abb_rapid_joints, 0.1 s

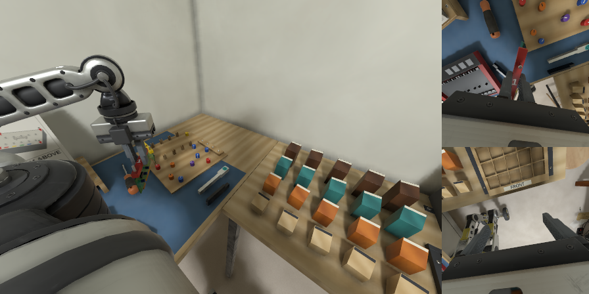R joints 31 101 -10 119 -71 104 -153, 295 -405 248, 0 0 -100, 0 -100 0, 110. L joints 85 119 -68 136 -72 101 71, 191 410 192, -3 -5 -100, 78 -62 0, 14. Torso joints 391. Base. Head 40 37. Camera 106 56 458, 61 51 -61, 64 -77 0
T_ROB_R: MoveAbsJ [31.3,101.2,-10.1,118.7,-70.8,103.9,-153.0], vmax, fine, tool0;
T_ROB_R: g_MoveTo 110.0;
T_ROB_L: MoveAbsJ [84.6,118.7,-67.8,135.6,-72.4,101.2,70.7], vmax, fine, tool0;
T_ROB_L: g_MoveTo 14.1;
Set_torso [391.1];
Set_base [0.0,0.0,0.0];
Set_head [40.1,37.2];

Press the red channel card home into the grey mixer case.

T_ROB_R: MoveAbsJ [32.0,101.6,-10.9,118.9,-70.5,103.6,-153.0], vmax, fine, tool0;
T_ROB_L: MoveAbsJ [84.6,119.0,-67.7,135.8,-72.3,101.3,70.7], vmax, fine, tool0;
T_ROB_L: g_MoveTo 0.2;
Set_base [-4.5,0.0,0.6];
